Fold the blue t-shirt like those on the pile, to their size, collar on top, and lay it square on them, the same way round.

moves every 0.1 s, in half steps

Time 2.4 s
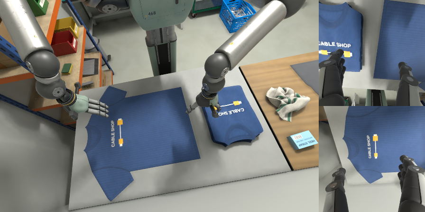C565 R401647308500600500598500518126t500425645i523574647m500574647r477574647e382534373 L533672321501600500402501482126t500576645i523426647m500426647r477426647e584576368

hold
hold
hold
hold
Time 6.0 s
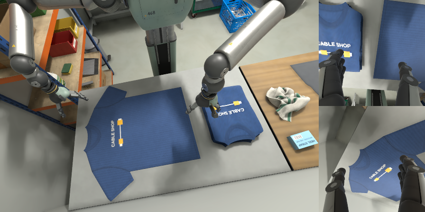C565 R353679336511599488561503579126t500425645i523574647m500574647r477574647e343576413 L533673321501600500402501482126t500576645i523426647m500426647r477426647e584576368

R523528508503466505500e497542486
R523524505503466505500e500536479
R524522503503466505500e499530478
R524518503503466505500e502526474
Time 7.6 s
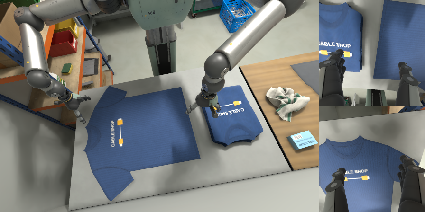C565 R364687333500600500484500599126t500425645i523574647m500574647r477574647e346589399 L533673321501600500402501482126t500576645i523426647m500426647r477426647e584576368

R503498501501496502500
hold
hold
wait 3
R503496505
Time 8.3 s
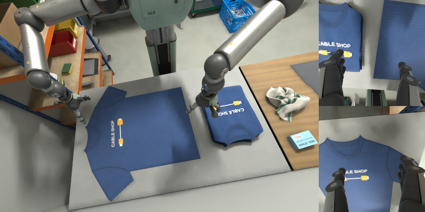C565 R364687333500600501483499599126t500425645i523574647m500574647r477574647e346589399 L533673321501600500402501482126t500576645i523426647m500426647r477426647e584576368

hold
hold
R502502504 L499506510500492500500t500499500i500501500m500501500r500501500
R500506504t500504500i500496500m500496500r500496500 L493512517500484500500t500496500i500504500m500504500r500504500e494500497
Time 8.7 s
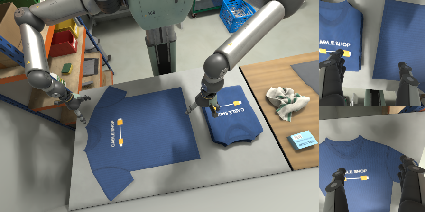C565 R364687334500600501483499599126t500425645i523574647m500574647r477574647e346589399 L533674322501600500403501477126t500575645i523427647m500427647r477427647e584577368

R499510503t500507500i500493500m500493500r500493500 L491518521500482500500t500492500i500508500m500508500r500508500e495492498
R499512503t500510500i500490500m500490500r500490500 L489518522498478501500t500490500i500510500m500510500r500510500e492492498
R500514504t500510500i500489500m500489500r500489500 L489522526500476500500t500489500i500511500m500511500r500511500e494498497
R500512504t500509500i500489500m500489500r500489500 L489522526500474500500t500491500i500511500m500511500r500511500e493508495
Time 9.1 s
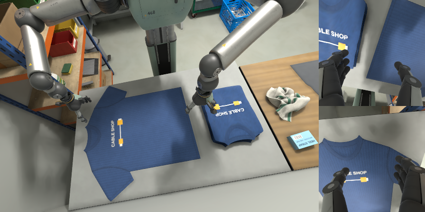C565 R364690334500600501484499599109t500435646i523562647m500562647r477562647e346590399 L530678327501600500408501461108t500564645i523439647m500439647r477439647e583575368

R498516505t500508500i500489500m500489500r500489500 L489526529500472500500t500492500i500511500m500511500r500511500e498518496
R497516504t500506499i500489499m500489499r500489499 L488528532500470500500t500494500i500511500m500511500r500511500
R497516504498500501500t500506499i500489499m500489499r500489499 L485528531500468500500t500494500i500511500m500511500r500511500
R498518505t500507500i500489500m500489500r500489500 L483528532501468502500t500493500i500511500m500511500r500511500
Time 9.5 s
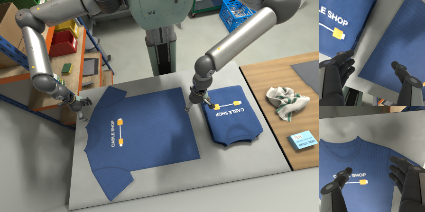C565 R363695334500600500483500599088t500443645i523549646m500549646r477549646e346591398 L527685333501600501420501441088t500557646i523451647m500451647r477451647e583580367

R498518505t500508499i500489500m500489500r500489500 L484530534498466501500t500492499i500511500m500511500r500511500
R498518505t500509499i500489500m500489500r500489500 L485532535500464500500t500491499i500512500m500512500r500512500
R497518504t500510500i500495500m500495500r500495500 L484530534500466500500t500491500i500505500m500505500r500505500
R497520504t500510500i500495500m500495500r500495500 L483532536500464500500t500490500i500505500m500505500r500505500
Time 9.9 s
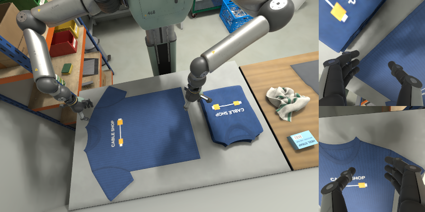C565 R362699335500600500483500599069t500452645i523539646m500539646r477539646e346592398 L523692340501600500438501421068t500548645i523462647m500462647r477462647e583587367

R497520504t500510500i500496500m500496500r500496500 L483532536500464500500t500490500i500504500m500504500r500504500
R497520506t500510500 L483532536500464500500t500490500
R498518505t500502500i500498500m500498500r500498500 L484530534498466501500t500499500i500502500m500502500r500502500
R498518505t500511499i500493499m500493499r500493499 L484530534498466501500t500490499i500507499m500507499r500507499
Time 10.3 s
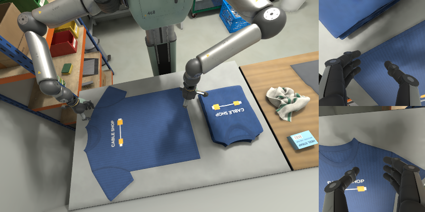C565 R361703335500600500483500599058t500460645i523535646m500535646r477535646e347593397 L519698346501600500458500409057t500540645i523465647m500465647r477465647e582594367

R498520505t500502500i500499500m500499500r500499500 L484532534501464502500t500498500i500501500m500501500r500501500
R497518504t500503500i500499500m500499500r500499500 L484530534501466502500t500497500i500501500m500501500r500501500
R497516504i500502501m500502501r500502501 L485528531500468500500t500499500i500497500m500497500r500497500
R499516503 L487526530500470500500i500498500m500498500r500498500
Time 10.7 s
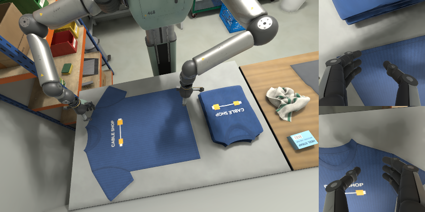C565 R360709336500600500483500599053t500463645i523534647m500534647r477534647e347594396 L515706354500600500487500401052t500537645i523467647m500467647r477467647e580601367

R500516504t500501500 L489526529500472500500e486522499
R500514504 L488524527500474500500
R498512505 L488522525500476500500
R498512505 L490520524500478500500
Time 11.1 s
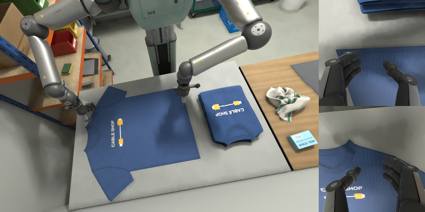C565 R360712336500600500483500599053t500464645i523534647m500534647r477534647e348596395 L512711359500600500506500400053t500536645i523466647m500466647r477466647e578606367

R499510503 L493518520498480501500
R499508503 L492514518498482501500
L497506511500490500500
hold
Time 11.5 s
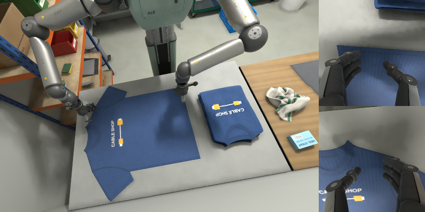C565 R360714336500600500483500599053t500464645i523534647m500534647r477534647e348597394 L511714362500600500517500401052t500536645i523466647m500466647r477466647e576610368

L501500502
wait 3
L504498503
L505496504
hold
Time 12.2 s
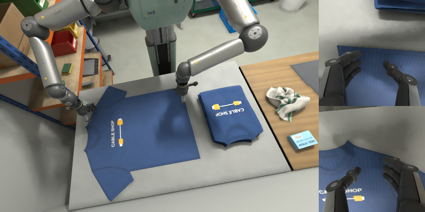C565 R360714336500600500483500599053t500464645i523534647m500534647r477534647e348597394 L511714362500600500516500401052t500536645i523466647m500466647r477466647e577610368

hold
L501500502
hold
R501502502 L501502502
R503506501 L501506502
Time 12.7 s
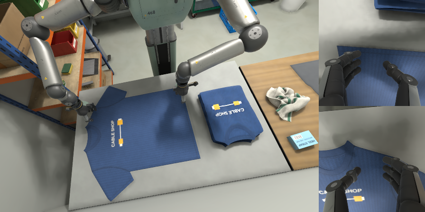C565 R359715336499600500483500599053t500464645i523534647m500534647r477534647e348597394 L511714362500600500516500401052t500536645i523466647m500466647r477466647e577610368

R504512503 L501512502
R501516502 L501516502
R501516502 L501518502
R501518502 L502520504
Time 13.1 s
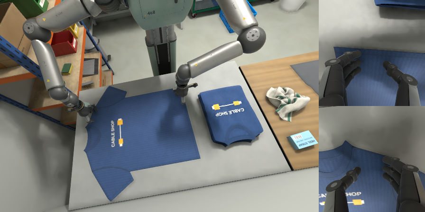C565 R360718336500600500483500599053t500464645i523534647m500534647r477534647e349598393 L511718362500600500516500401052t500536645i523466647m500466647r477466647e576612368

R502518504 L502520504
R502518504 L501518502
R501516502 L501516502
R501512502 L501514502
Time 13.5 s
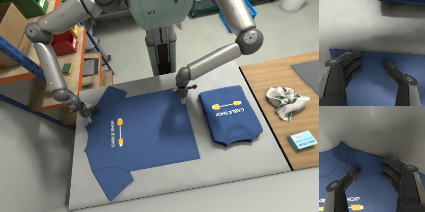C565 R360723336500600500483500599053t500464645i523534647m500534647r477534647e350601392 L511722362500600500516500401052t500536645i523466647m500466647r477466647e575615369

R501506502 L501510502
R501506502
hold
hold
Rt500501500i500499500m500499500
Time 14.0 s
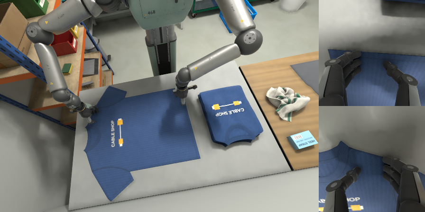C565 R360723336500600500483500599053t500464645i523534647m500534647r477534647e350601391 L511723362500600500516500401052t500536645i523466646m500466647r477466647e575616369

Rt500506499i500496499m500496499r500497499 Lt500494499i500503500m500503500r500503500
Rt500512498i500493499m500494499r500494499 Lt500488498i500506499m500506499r500506499
Rt500515497i500492499m500492499r500492499 Lt500484497i500508499m500508499r500508499
Rt500521494i500489498m500488498r500488498 Lt500479494i500513498m500512498r500512498
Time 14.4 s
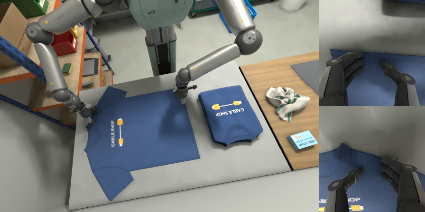C565 R359723336500600500483500599040t500473643i523529646m500530646r477531646e350601391 L511723363500600500516500401037t500526643i523471646m500471646r477471646e575616369

Rt500518495i500490498m500488498r500488498 Lt500485496m500510499r500510499
R503504501497500499500t500513497i500491499m500490499r500489499 L503500501t500490498i500509499m500509499r500509499
Rt500504500 Lt500498501i500505500m500505500r500505500
Rt500498503m500497501r500496501 Lt500502502i500502501
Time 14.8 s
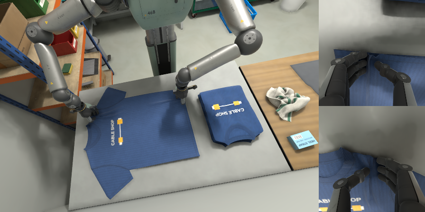C565 R359723337500600500483500599017t500486640i523519645m500521644r477521644e350601391 L511723363500600500516500401017t500515641i523480645m500480645r477480645e575616369

Rt500495503i500499501 Lt500504503m500501501r500501501
Ri500500501r500499501 Lt500504502i500500501m500500501r500500501
Rt500493502i500503501m500502501r500501501 Lt500506502i500497501m500497501r500497501
Rt500491502i500506501m500504501r500504501 Lt500508502i500495501m500495501r500495501
Rt500490502i500506501m500505501 Lt500508502i500494501m500494501r500494501
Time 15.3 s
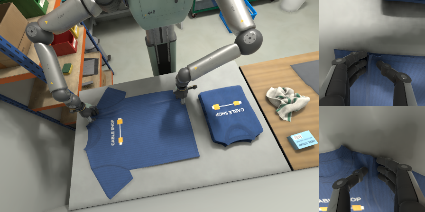C565 R359723337500600500483500599022t500481643i523520646m500521645r477522645e350601391 L511723363500600500516500401022t500520643i523480646m500480646r477480646e575616369

Rt500491502i500506501m500505501r500504501 Li500494501m500494501r500494501
Rt500492502i500506501m500505502r500504502 Li500494501
Rt500493502m500505502r500504502 Lm500495500r500495500
Rt500493502i500505501m500505502
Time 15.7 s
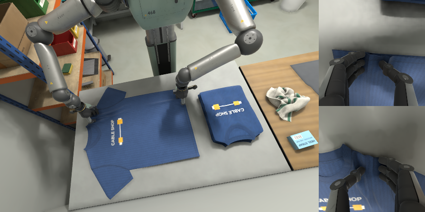C565 R360723336500600499483501599033t500474644i523525646m500524646r477524646e350601391 L511723362500600500516500401033t500526645i523475646m500475646r477475646e575616369

Rt500498501i500501501m500502501r500502501 Lt500499500i500499501m500499500r500499500
Rt500506499i500497500m500498500r500498500 Lt500495499i500502500m500503500r500504500
Rt500513497i500493499m500494499r500495499 Lt500490497i500505499m500507499r500507499
Rt500517494i500490497m500492498r500492498 Lt500485495i500507498m500509498r500509498
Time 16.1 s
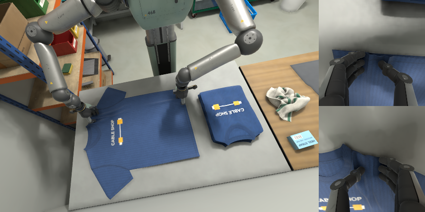C565 R360723336500600499483501599030t500476644i523525646m500523646r477523646e350601392 L511723362500600500516500401029t500523644i523476646m500476646r477476646e575616369

Rt500522491i500487496m500488497r500488497 L501502502t500482493i500510498m500511498r500511498
Rt500516494i500490498 Lt500486495
Rt500512496i500492499m500491498r500491498 Lt500489496i500508499m500508499r500508499
Rt500505500m500495500r500494500 Lt500495499
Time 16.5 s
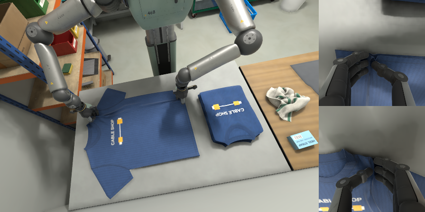C565 R360723336500600500483500599003t500493638i523513643m500514644r477514644e350601391 L511724363500600500516500401005t500508639i523484644m500485644r477485644e575616369

Rm500495500 Li500504500m500504500
Rt500500501i500498500 Lt500500502r500502500
Rt500502500i500497500m500494499r500497500 Lt500498501i500502500m500504500r500502500
Rt500502500m500495499 Li500502500r500502500
Rt500508497i500495499m500492498r500495499 Lt500492497i500505499m500507498r500505499
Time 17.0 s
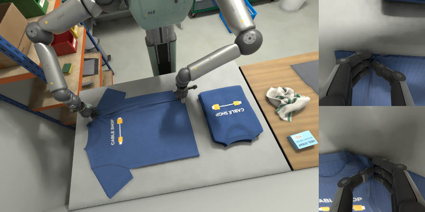C565 R360723337500600500483500599001t500494639i523510644m500513645r477509644e350601392 L511723363500600500516500401000t500506640i523489644m500488645r477490644e575616369

Ri500495499m500491498r500495499 Lr500505499
Rt500512494i500492497m500488496r500492497 Lt500487493i500508497m500511496r500508497
Rt500513493i500492497m500487496r500492497 Li500506498r500507498
Rt500514493m500486496 Lt500486492i500506498m500513495r500507497
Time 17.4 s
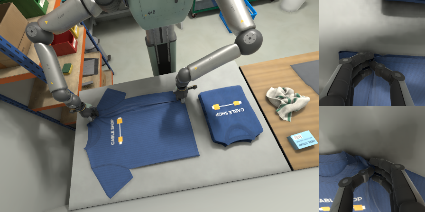C565 R360723336500600499483501599000t500496639i523503642m500513645r477504643e350601391 L511723363500600500516500401000t500504640i523496642m500488646r477496643e575616369

Lt500485492i500504499r500505498
Ri500497499m500485495r500495498 Lm500514495r500504499
Rt500513493m500484495 L501502502i500502500
R502504504500500500500i500498500 Lt500485491i500502500m500516495r500504499
Ri500498500r500496499
Rt500514492m500483494r500496499
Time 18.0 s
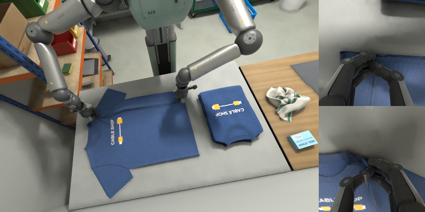C565 R360723336500600500483500599000t500497640i523500641m500514646r477502642e350601391 L511723362500600500516500401000t500503640i523500642m500487646r477498642e575616369

Lt500484491i500502500r500504499
Ri500498499r500496498 Lm500517494
Rm500482494r500496498
Li500502499r500504498
R503500501 L501498502t500485491m500518493r500505498
R503492496t500515492 L502490499
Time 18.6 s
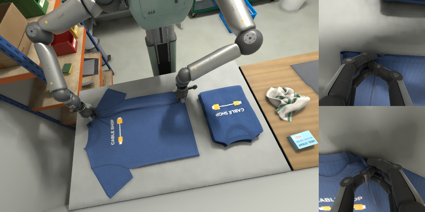C565 R360722336500600500483500599000t500499640i523499641m500514647r477501642e350601391 L511723362500600500516500401000t500499640i523502641m500486647r477501642e575615369

R503482494r500496499 L503480494m500519493
R504472491i500498500m500481493r500496499 L506472490i500501500m500520492
R503466489i500497500m500480492 L506468490
R503464489t500510494r500497499 L506466490t500489493i500501500r500502499
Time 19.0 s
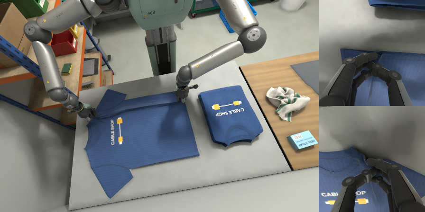C565 R360717333500600499483501599000t500503638i523497641m500514648r477498641e349599392 L512717359500600500516500401000t500496638i523503641m500487647r477504641e576612368

R503466489t500511494m500479492r500497499 L504468491i500501500m500519493
R503468489i500498499 L504470491
R503470489t500511493r500497499 L503470489t500488493i500501500
R503474494t500512493i500498500m500478491 L504474491i500501500m500519492r500501500
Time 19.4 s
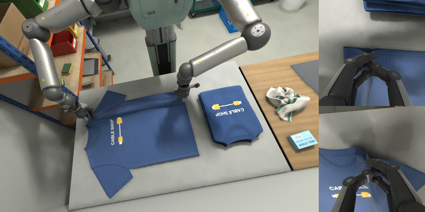C565 R361711331500600499483501599000t500504639i523495641m500514649r477496641e349598392 L512711357500600500516500401000t500497639i523504641m500488648r477505641e578608368

R503482496r500498500 L504484495m500520492
Rm500477490 L503492501t500487492i500501500r500501500
Rt500512492i500498500r500498500 Li500502500r500501500
Rt500513492m500476490 Lr500501500
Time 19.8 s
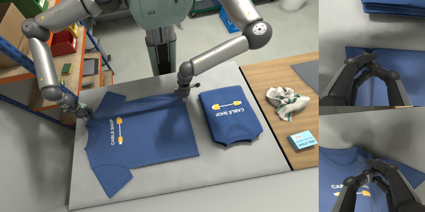C565 R361709330500600500483501599000t500504639i523494641m500514649r477494641e349597392 L513709356500600500516500401000t500496639i523505641m500487648r477506641e578607367

Rr500498499 L501500502t500487491m500522491r500502500
Rr500498499
Ri500499499m500475489r500498499 Lt500486491
Rt500513491 Li500501500
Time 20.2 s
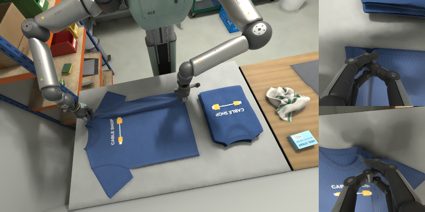C565 R361709330500600500483500599000t500505639i523492641m500514650r477492640e349597392 L513709356500600500516500401000t500496640i523506641m500487648r477507641e578607367

hold
Ri500499500r500499500 Lm500523491r500501500
Li500501499
Lt500486490
Rm500474489 Lt500485490
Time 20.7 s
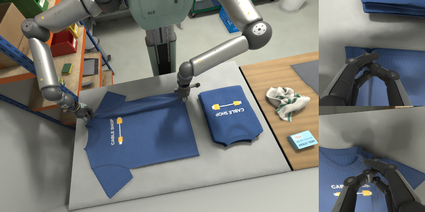C565 R361709330500600500483500599000t500505639i523491640m500514650r477491640e349597392 L513709356500600500516500401000t500495640i523508640m500487649r477508641e578607367

L501500502
L502508504
L501516506i500501500m500524489r500501499
Rt500514491r500499500 L499520507m500525489
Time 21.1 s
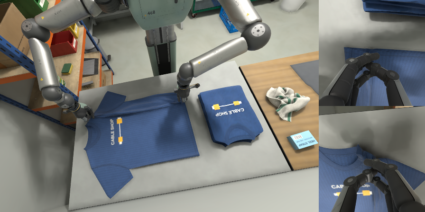C565 R361709330500600500483500599000t500505640i523491640m500514650r477491640e349597392 L512711357500600500516500401000t500494639i523508640m500486650r477509640e578608368

L498522505t500487491m500526489r500502499
Ri500499500 L499524507t500511505i500488506m500510497r500487506
Rm500473489 L499520507t500511505r500487507
Rt500514490r500499500 L500510504r500488506
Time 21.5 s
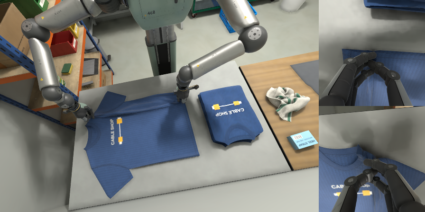C565 R361709330500600500483500599000t500505640i523491640m500515650r477490640e349597392 L512716358500600500516500401000t500501643i523499645m500489650r477499645e577611368

Ri500499500m500472488 Lt500482489i500508496m500523490r500509496e496498497
Rt500515490i500499500 Lt500476485i500513494m500523489r500514493
Ri500498500r500499500
Rm500471488r500499500 Li500506497m500524489r500506497
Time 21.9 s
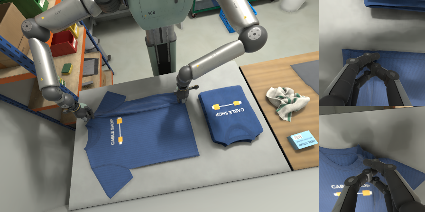C565 R361709330500600500483500599000t500505641i523490640m500515651r477490640e349597392 L512716358500600500516500401000t500495641i523509640m500487650r477510640e576611368

Rt500516489r500498500 Lt500483488
Ri500499499m500470487 Li500500501
Rt500517488i500499499 Li500500501
Rr500499499 Lt500511504i500486507m500509497r500485507
Lt500511503m500508497
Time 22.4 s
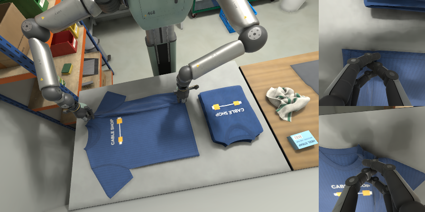C565 R361709330500600500483500599000t500504642i523488640m500516652r477488640e349597392 L512716358500600500516500401000t500497642i523508642m500487650r477510641e577611368

hold
Lt500488494i500504499m500517494r500504499
Lt500476486i500512494m500521491r500513494
Lt500472482i500514493m500521490r500515493
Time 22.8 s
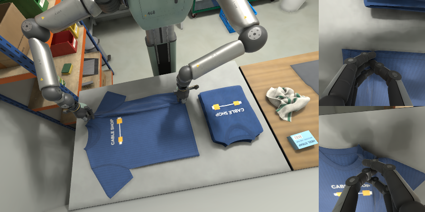C565 R361709330500600500483500599000t500505642i523488640m500516652r477487639e349597392 L512716358500600500516500401000t500501644i523503645m500490649r477503644e577611368

Lt500476484i500509495r500509495
Lt500479486i500504498m500525489r500504498
Li500501500r500501500
hold
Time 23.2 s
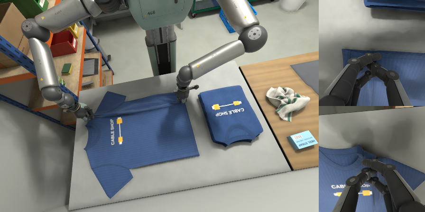C565 R361709330500600500483500599000t500504642i523488640m500516652r477487639e349597392 L512716358500600500516500401000t500495641i523511640m500487650r477512640e577611368

Lt500511504i500485507m500508497r500484507
Lt500512503
L499502503t500516504i500483506m500504497r500482506
L497506504t500523503i500474504m500489499r500480504
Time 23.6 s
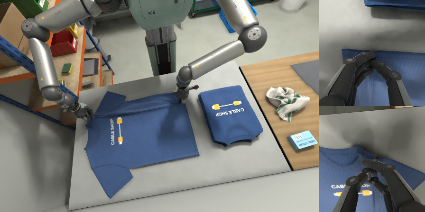C565 R361709330500600500483500599000t500505642i523488640m500516652r477487639e349597392 L512717358500600500516500401000t500508646i523496647m500491648r477496646e576611368

L498508505t500537502i500465502m500474500r500462502
Lt500533499i500463500m500468500r500460500
Lt500528498m500476499
L501498502t500517497i500484498m500482498
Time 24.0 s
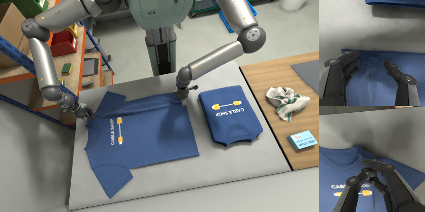C565 R361709330500600500483500599000t500504642i523488640m500516652r477487639e349597392 L511718358500600500516500401058t500539647i523462648m500463649r477460648e576612368

Lt500509498m500491498
Li500496499
hold
hold
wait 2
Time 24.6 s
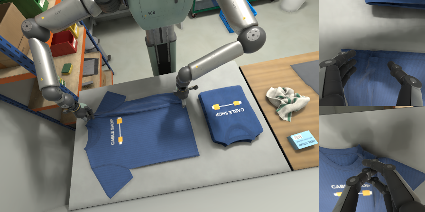C565 R361709330500600500483500599000t500505642i523488640m500516652r477487639e349597392 L511718358500600500516500401076t500548645i523454647m500454647r477454647e576612368

L502502504
L501504502
L501508502
L501510502
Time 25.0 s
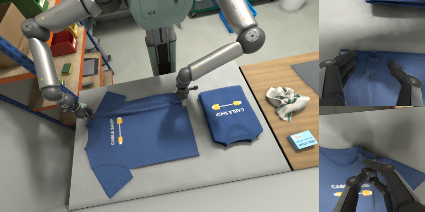C565 R361709330500600500483500599000t500504642i523488640m500516652r477487639e349597392 L511719358500600500516500401076t500548645i523454647m500454647r477454647e576612368

L501512502
L501514502
L501514502
L501512502
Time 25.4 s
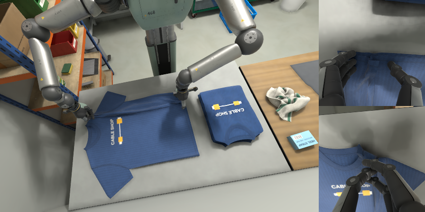C565 R361709330500600500483500599000t500505642i523488640m500516652r477487639e349597392 L511722358500600500516500401076t500548645i523454647m500454647r477454647e575614369

L502510504
L502508504
L501508502
hold
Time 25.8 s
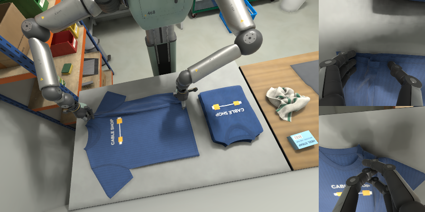C565 R361709330500600499483501599000t500505642i523488640m500516652r477487639e349597392 L511723358500600501516501401076t500548645i523454647m500454646r477454646e575615369

hold
Lt500498500i500502500m500502500r500502500
L502506504t500496500
Lt500492500i500504500m500504500r500504500
Lt500487499i500506500m500506500r500506500
Li500507500m500507500r500507500
